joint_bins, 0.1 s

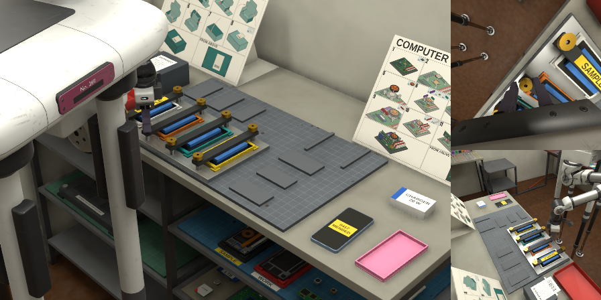R joints -83 110 101 128 81 69 -168, 594 138 921, 0 0 -100, 80 60 0, 33. Torso joints 671. Base. Camera -774 -891 1929, 73 42 -54, 49 -87 -2

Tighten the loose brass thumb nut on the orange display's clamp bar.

128 128 128 128 128 128 128 30 128 128 128 128
